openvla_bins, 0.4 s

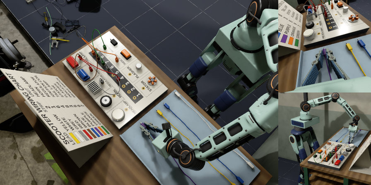R 29 153 930, -51 -24 82, 75 -60 29, 13. Base. Camera 945, 1 -41 -91

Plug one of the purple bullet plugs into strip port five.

120 93 93 72 122 155 0 128 128 128
